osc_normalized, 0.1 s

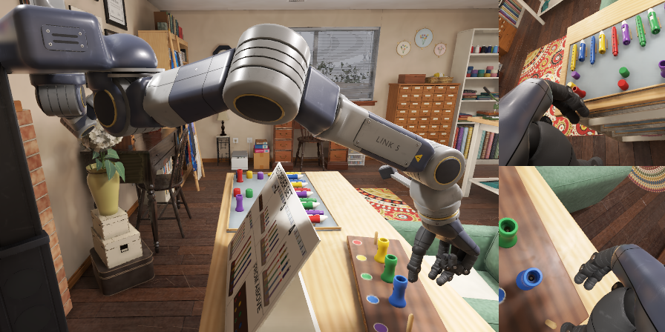R 408 -654 134, -23 12 -97, 86 -43 -26, 48, tips 15 15 125, 24 78 125, 7 79 126, -10 40 66, -21 39 59. L 443 249 332, 0 0 -100, -94 34 0, 49, tips 15 -15 124, 24 -79 125, 6 -79 125, -10 -40 66, -22 -39 59. Base. Camera -169 -754 496, 69 67 -29, 70 -72 -1

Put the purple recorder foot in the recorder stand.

[0.073, 0.151, -0.006, 0.029, 0.079, -0.002, 0.00, 0.000, 0.000, 0.000, 0.000, 0.000, 0.000, 0.000, 0.000, 0.000, 0.000, 0.000, 0.000, 0.000, 0.000, 0.000, 0.000, 0.000, 0.000, 0.000, 0.000, 0.000, -0.04, 0.000, 0.000, 0.000, 0.000, 0.000, 0.000, 0.000, 0.000, 0.000, 0.000, 0.000, 0.000, 0.000, 0.000, 0.000, 0.000, 0.000, 0.000]
